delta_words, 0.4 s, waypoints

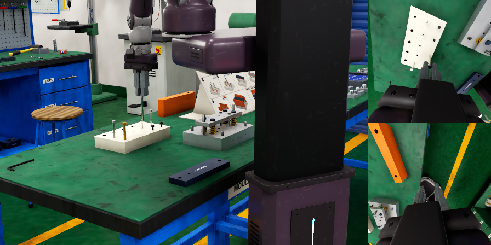R 490 308 1796, 0 100 0, 96 1 -27, 26. L -139 314 1642, -1 100 1, 90 1 -44, 10. Base. Camera 487, 0 25 97, 100 2 0

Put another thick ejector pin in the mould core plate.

R right 1 tipaway 0 L right 144 up 17 away 10 tipaway 0 close 10 B500500500
